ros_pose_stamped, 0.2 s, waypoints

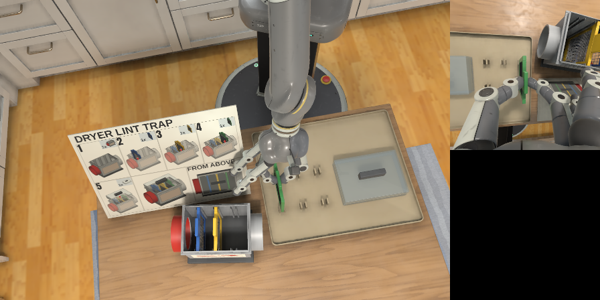R 538 120 155, 34 4 -94, 40 -91 11, 2, tips 0 -13 175, 30 111 167, 0 12 178, -30 112 167. Camera 854 179 1139, -33 -20 -92, -30 95 -10
pose: {position: {x: 0.5376, y: 0.1205, z: 0.1552}, orientation: {x: 0.962, y: 0.212, z: 0.171, w: 0.019}}
gripper: {position: 0.0020}
thumb: {thumb_x: 0.0000, thumb_y: -0.0131, thumb_z: 0.1754}
index: {index_x: 0.0303, index_y: 0.1114, index_z: 0.1672}
middle: {middle_x: 0.0000, middle_y: 0.0122, middle_z: 0.1775}
ring: {ring_x: -0.0303, ring_y: 0.1116, ring_z: 0.1674}

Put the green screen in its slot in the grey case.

pose: {position: {x: 0.5379, y: 0.1204, z: 0.1911}, orientation: {x: 0.962, y: 0.213, z: 0.171, w: 0.020}}
gripper: {position: 0.0000}
thumb: {thumb_x: 0.0000, thumb_y: 0.0007, thumb_z: 0.1696}
index: {index_x: 0.0303, index_y: 0.1033, index_z: 0.1722}
middle: {middle_x: 0.0000, middle_y: -0.0095, middle_z: 0.1676}
ring: {ring_x: -0.0303, ring_y: 0.1035, ring_z: 0.1724}
